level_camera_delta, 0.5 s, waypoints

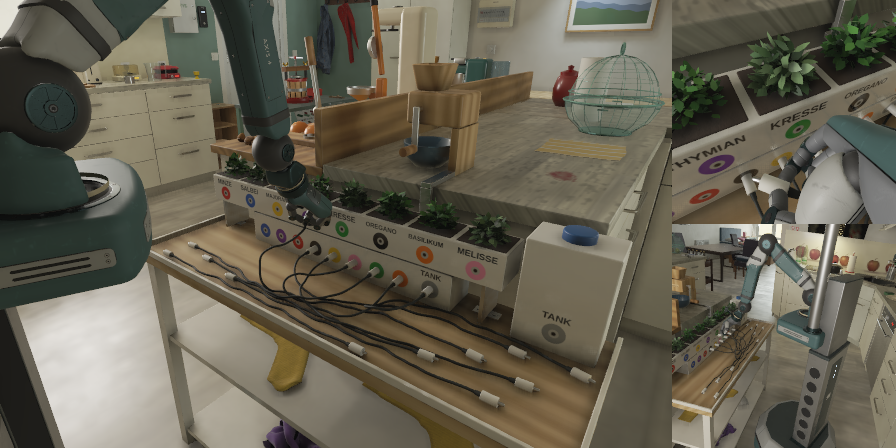R -73 377 896, -32 80 51, 94 35 4, 2, tips 18 34 107, 18 57 110, 7 45 62. Base. Camera 504, 0 39 92, 100 1 0

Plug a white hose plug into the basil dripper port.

R651501384492552516498t504527478i508471473m500500501
